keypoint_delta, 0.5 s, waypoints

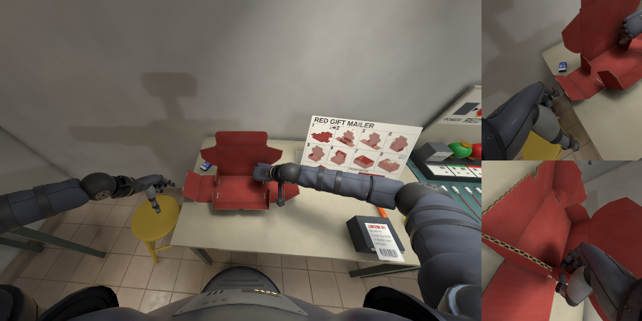R 100 628 419, 18 87 45, -97 7 25, 0, tips 16 36 105, 20 50 105, 7 45 59, -10 43 56, -22 42 51. L -283 556 290, 30 94 -15, -18 -10 -98, 70, tips 15 12 123, 15 -102 125, 6 -43 74, -10 -40 66, -21 -39 60. Base. Head 0 50. Camera 1442, 0 76 64, 100 0 0

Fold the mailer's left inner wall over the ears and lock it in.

R504519501502502495502502495t505520488i503484488m500499504r500499500l501499500 L492551495562478510517490502t500500500i500497499m500500500r500501500l500500500 B500500500 E500500
